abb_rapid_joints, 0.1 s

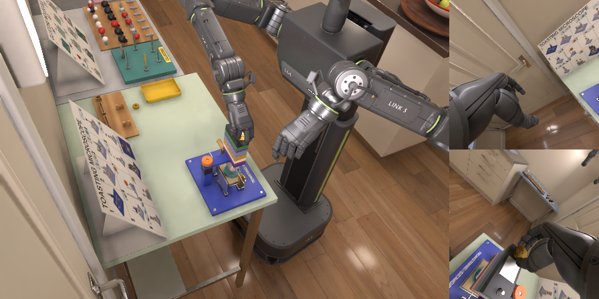R joints 116 22 -110 110 109 -37 1, 419 71 246, 0 -2 -100, 17 99 -2, 17, tips 9 25 104, 21 55 105, 5 55 105, -8 34 52, -17 33 47. L joints 142 66 -110 112 95 -81 43, 470 279 420, 0 0 -100, -100 4 0, 33, tips 13 -8 105, 12 -70 105, 5 -37 62, -9 -34 56, -18 -32 50. Torso joints 739. Base. Camera 926 605 1046, -41 -50 -76, -81 58 6
T_ROB_R: MoveAbsJ [116.0,21.5,-110.5,109.5,109.4,-37.1,0.6], vmax, fine, tool0;
T_ROB_R: g_MoveTo 17.4;
T_ROB_R: Set_thumb [9.1,25.0,103.8];
T_ROB_R: Set_index [20.7,54.8,104.9];
T_ROB_R: Set_middle [5.1,55.1,104.6];
T_ROB_R: Set_ring [-8.1,33.6,52.2];
T_ROB_R: Set_little [-17.4,33.2,47.0];
T_ROB_L: MoveAbsJ [142.5,65.9,-110.2,112.1,94.7,-81.1,42.9], vmax, fine, tool0;
T_ROB_L: g_MoveTo 32.9;
T_ROB_L: Set_thumb [13.0,-7.9,104.5];
T_ROB_L: Set_index [12.4,-70.2,105.3];
T_ROB_L: Set_middle [5.5,-36.7,62.1];
T_ROB_L: Set_ring [-8.6,-33.7,55.7];
T_ROB_L: Set_little [-18.2,-32.5,49.9];
Set_torso [739.2];
Set_base [0.0,0.0,0.0];

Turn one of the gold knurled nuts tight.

T_ROB_R: MoveAbsJ [129.9,14.8,-121.4,118.0,82.3,-32.3,60.5], vmax, fine, tool0;
T_ROB_R: g_MoveTo 2.6;
T_ROB_R: Set_thumb [15.8,47.1,95.5];
T_ROB_R: Set_index [18.5,43.2,101.2];
T_ROB_R: Set_middle [4.8,44.1,100.6];
T_ROB_R: Set_ring [-8.2,33.6,50.8];
T_ROB_R: Set_little [-17.0,33.1,46.3];
T_ROB_L: MoveAbsJ [142.4,65.8,-110.2,112.0,94.6,-81.0,42.8], vmax, fine, tool0;
T_ROB_L: g_MoveTo 32.7;
T_ROB_L: Set_thumb [12.9,-8.3,104.5];
T_ROB_L: Set_index [12.4,-70.3,105.3];
T_ROB_L: Set_middle [5.5,-36.7,62.2];
T_ROB_L: Set_ring [-8.6,-33.7,55.9];
T_ROB_L: Set_little [-17.4,-32.3,49.3];
Set_base [0.2,-0.1,0.0];
